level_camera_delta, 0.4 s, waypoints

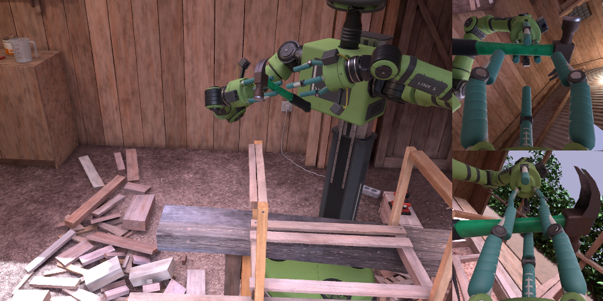R 142 345 1024, 74 -40 -55, -56 -81 -16, 35. L 198 322 979, -76 40 50, -57 -7 -82, 68. Camera 833, 1 48 88, 100 -2 0

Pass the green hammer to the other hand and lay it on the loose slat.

R504494501497500497465 L501500500500500500500
